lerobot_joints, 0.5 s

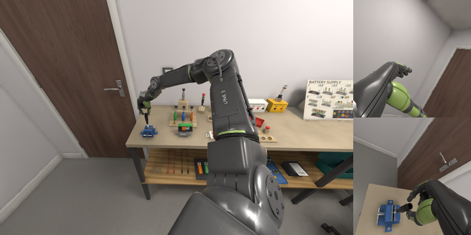R joints -43 130 18 79 133 -30 -10, 577 -429 1013, 1 0 -100, 99 15 1, 8, tips 10 31 124, 23 63 125, 6 45 70, -9 42 62, -22 40 57. L joints 42 71 10 142 49 -69 112, 413 272 1334, 78 -61 -16, -62 -68 -40, 96, tips 15 12 123, 21 -106 124, 4 -106 125, -13 -107 122, -28 -104 102. Torso joints 407. Base. Head -53 35. Camera 75 -70 1394, 49 -65 -57, -80 -60 0
{"right_j1.pos": -42.6, "right_j2.pos": 130.1, "right_j3.pos": 17.8, "right_j4.pos": 79.2, "right_j5.pos": 133.0, "right_j6.pos": -30.5, "right_j7.pos": -9.7, "right_grip.pos": 8, "right_thumb_x.pos": 9.7, "right_thumb_y.pos": 31.1, "right_thumb_z.pos": 124.4, "right_index_x.pos": 22.7, "right_index_y.pos": 63.2, "right_index_z.pos": 125.0, "right_middle_x.pos": 6.5, "right_middle_y.pos": 44.9, "right_middle_z.pos": 69.6, "right_ring_x.pos": -9.5, "right_ring_y.pos": 41.9, "right_ring_z.pos": 61.9, "right_little_x.pos": -21.6, "right_little_y.pos": 40.5, "right_little_z.pos": 56.7, "left_j1.pos": 41.7, "left_j2.pos": 71.3, "left_j3.pos": 10.0, "left_j4.pos": 141.5, "left_j5.pos": 48.6, "left_j6.pos": -69.3, "left_j7.pos": 112.1, "left_grip.pos": 100, "left_thumb_x.pos": 15.0, "left_thumb_y.pos": 12.0, "left_thumb_z.pos": 123.1, "left_index_x.pos": 21.1, "left_index_y.pos": -105.6, "left_index_z.pos": 124.2, "left_middle_x.pos": 4.0, "left_middle_y.pos": -106.2, "left_middle_z.pos": 125.3, "left_ring_x.pos": -12.6, "left_ring_y.pos": -106.9, "left_ring_z.pos": 121.5, "left_little_x.pos": -28.2, "left_little_y.pos": -104.4, "left_little_z.pos": 102.2, "t1.pos": 407.5, "forward.pos": 0.0, "left.pos": 0.0, "turn_left.pos": 0.0, "pan.pos": -52.9, "tilt.pos": 35.0}

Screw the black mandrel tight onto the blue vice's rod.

{"right_j1.pos": -42.6, "right_j2.pos": 130.1, "right_j3.pos": 17.8, "right_j4.pos": 79.2, "right_j5.pos": 133.0, "right_j6.pos": -30.5, "right_j7.pos": -9.8, "right_grip.pos": 0, "right_thumb_x.pos": 17.4, "right_thumb_y.pos": 53.8, "right_thumb_z.pos": 119.9, "right_index_x.pos": 20.3, "right_index_y.pos": 40.8, "right_index_z.pos": 118.1, "right_middle_x.pos": 6.5, "right_middle_y.pos": 44.8, "right_middle_z.pos": 68.7, "right_ring_x.pos": -9.5, "right_ring_y.pos": 41.9, "right_ring_z.pos": 61.9, "right_little_x.pos": -21.4, "right_little_y.pos": 40.5, "right_little_z.pos": 56.8, "left_j1.pos": 41.7, "left_j2.pos": 71.3, "left_j3.pos": 10.0, "left_j4.pos": 141.5, "left_j5.pos": 48.6, "left_j6.pos": -69.3, "left_j7.pos": 112.2, "left_grip.pos": 100, "left_thumb_x.pos": 15.0, "left_thumb_y.pos": 11.9, "left_thumb_z.pos": 123.1, "left_index_x.pos": 21.1, "left_index_y.pos": -105.6, "left_index_z.pos": 124.2, "left_middle_x.pos": 4.0, "left_middle_y.pos": -106.2, "left_middle_z.pos": 125.3, "left_ring_x.pos": -12.6, "left_ring_y.pos": -106.9, "left_ring_z.pos": 121.5, "left_little_x.pos": -28.2, "left_little_y.pos": -104.4, "left_little_z.pos": 102.2, "t1.pos": 407.5, "forward.pos": 0.2, "left.pos": 0.0, "turn_left.pos": 0.0, "pan.pos": -52.8, "tilt.pos": 35.0}
